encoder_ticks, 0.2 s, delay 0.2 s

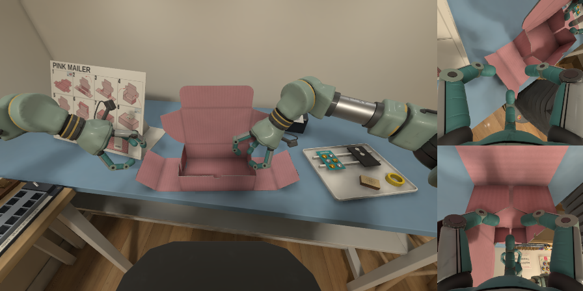R joints 91 39 -87 100 -97 81 65, 507 -83 74, 0 48 -88, -88 43 23, 41, tips 0 -28 131, 24 14 131, -26 15 132. L joints 101 68 -101 108 -79 58 -75, 505 243 106, 28 -63 -72, -10 -77 63, 55, tips 0 36 137, 30 -17 137, -31 -17 137. Torso joints 214. Base. Head 0 41. Camera 108 1 478, 75 0 -66, 0 -100 0
3084,2495,1055,3187,940,2964,2782,41,0,-28,131,24,14,131,-26,15,132,3196,2824,904,3280,1152,2713,1199,55,0,36,137,30,-17,137,-31,-17,137,214,0,0,2048,2047,2519

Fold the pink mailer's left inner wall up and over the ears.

3076,2495,1055,3185,943,2961,2781,44,0,-30,133,26,15,132,-26,15,132,3108,2827,924,3249,1227,2662,1035,54,0,36,137,30,-18,136,-31,-17,136,214,0,0,2048,2048,2519
